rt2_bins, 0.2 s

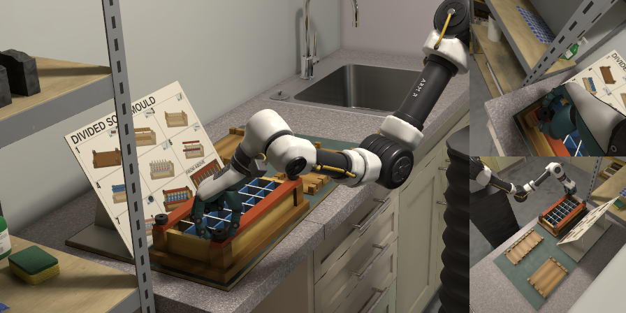R 571 -361 111, 0 0 -100, 69 -72 0, 31, tips 15 23 124, 24 70 125, 6 69 126, -9 40 63, -21 40 57. Base. Camera 1407 628 815, -62 -68 -39, -73 69 -6

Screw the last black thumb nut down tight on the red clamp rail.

0 128 129 128 128 129 209 169 128 128 128 128 128 128 128 128 128 128 128 129 128 128 129 128 128 128
